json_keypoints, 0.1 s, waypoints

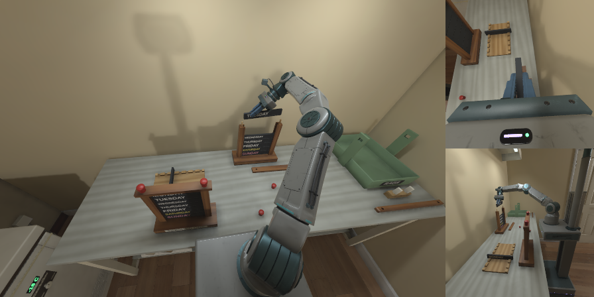R 673 -115 367, 2 69 -72, 100 -3 -1, 11. Base. Camera 5 138 799, 70 -10 -71, -14 -99 0
{"arm": {"points": [671.0, -198.8, 453.2, 657.5, -114.9, 367.0, 688.6, -115.9, 366.8]}, "base": [0.0, 0.0, 0.000]}

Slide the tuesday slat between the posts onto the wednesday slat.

{"arm": {"points": [672.4, -201.0, 445.3, 664.7, -117.6, 358.9, 684.8, -118.2, 358.8]}}
